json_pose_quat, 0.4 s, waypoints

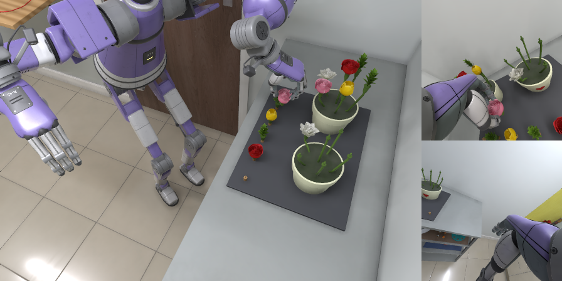R 389 -392 1196, 0 0 -100, 100 0 0, 96, tips 15 -12 123, 21 106 124, 4 106 125, -13 107 122. L 515 146 1050, -9 9 -99, -73 -68 0, 28, tips 15 -25 124, 24 -68 125, 6 -67 125, -10 -43 55. Base. Camera 863 -381 1666, -48 36 -80, 65 76 -5
{"right": {"position": [0.389, -0.392, 1.196], "rotation": [0.000, 0.707, 0.707, 0.000], "gripper": 0.096, "thumb": [0.015, -0.012, 0.123], "index": [0.021, 0.106, 0.124], "middle": [0.004, 0.106, 0.125], "ring": [-0.013, 0.107, 0.122]}, "left": {"position": [0.515, 0.146, 1.050], "rotation": [0.024, -0.916, 0.397, 0.058], "gripper": 0.028, "thumb": [0.015, -0.025, 0.124], "index": [0.024, -0.068, 0.125], "middle": [0.006, -0.067, 0.125], "ring": [-0.010, -0.043, 0.055]}, "base": [0.000, 0.000, 0.000]}

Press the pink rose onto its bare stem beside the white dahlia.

{"right": {"position": [0.390, -0.392, 1.196]}, "left": {"position": [0.629, 0.068, 1.091], "rotation": [0.028, -0.873, 0.484, 0.051], "gripper": 0.013, "thumb": [0.016, -0.036, 0.121], "index": [0.023, -0.061, 0.124], "middle": [0.006, -0.063, 0.123]}}
